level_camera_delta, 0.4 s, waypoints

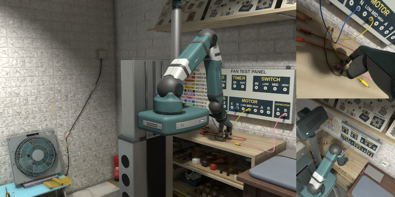R 432 438 1489, -7 99 13, 86 0 51, 6, tips 15 31 124, 15 62 125, 6 44 74. Base. Camera 457, 0 14 99, 100 1 0

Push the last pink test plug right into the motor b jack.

R500504500500501500506t500496500i500504500m500500500 B500500500
